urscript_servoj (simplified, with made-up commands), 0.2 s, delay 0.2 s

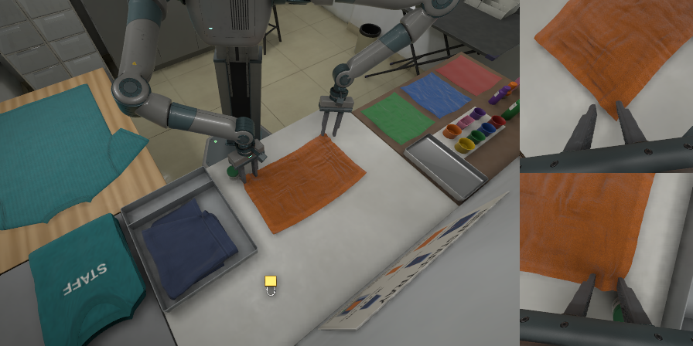R joints 73 6 -106 91 -112 70 -125, 530 86 821, 7 5 -100, 60 -80 0, 44. L joints -66 102 3 139 -163 48 -90, 303 427 838, 25 -1 -97, -2 -100 0, 40. Torso joints 804. Base. Camera 1057 134 1715, -52 -1 -85, -3 100 1
right: servoj([1.2800, 0.0964, -1.8541, 1.5858, -1.9585, 1.2244, -2.1861])
right: rq_move(168)
left: servoj([-1.1482, 1.7781, 0.0565, 2.4304, -2.8514, 0.8407, -1.5682])
left: rq_move(176)
set_torso([0.804])
set_base([0.000, 0.000, 0.0000])

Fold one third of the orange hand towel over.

right: servoj([1.2857, 0.1155, -1.8531, 1.5852, -1.9509, 1.2183, -2.2086])
set_base([0.000, 0.000, -0.0001])
